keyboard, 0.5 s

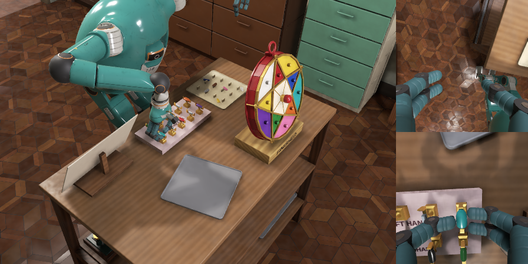R -114 1037 1084, 0 100 -1, -64 -1 -77, 15, tips 0 -17 129, 12 15 130, -12 16 130. L 211 879 1766, 0 100 -1, -48 -1 -88, 60, tips 0 39 145, 12 -38 146, -12 -38 146. Base. Camera 1090, 1 68 73, 100 -2 0

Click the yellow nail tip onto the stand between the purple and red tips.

R> r8 z7 thumb 0 -1 1 index 0 2 0
